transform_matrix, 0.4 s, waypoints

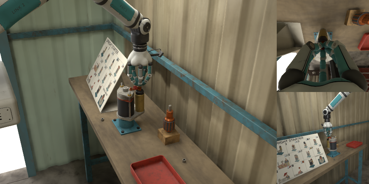R 691 199 215, 0 0 -100, -87 -49 0, 10, tips 0 -12 147, 14 -5 147, 8 11 147, -8 12 147, -14 -4 147. Camera 132 -825 757, 42 78 -45, 88 -47 0
matrix: 0.489 -0.872 -0.004 0.691 -0.872 -0.489 0.002 0.199 -0.004 0.003 -1.000 0.215; gripper: 0.010; thumb: 0.000 -0.012 0.147; index: 0.014 -0.005 0.147; middle: 0.008 0.011 0.147; ring: -0.008 0.012 0.147; little: -0.014 -0.004 0.147

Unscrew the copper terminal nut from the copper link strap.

matrix: 0.493 -0.870 -0.004 0.691 -0.870 -0.493 0.002 0.198 -0.003 0.002 -1.000 0.212; gripper: 0.000; thumb: 0.000 -0.004 0.146; index: 0.005 -0.002 0.147; middle: 0.002 0.002 0.149; ring: -0.003 0.004 0.148; little: -0.006 -0.002 0.146
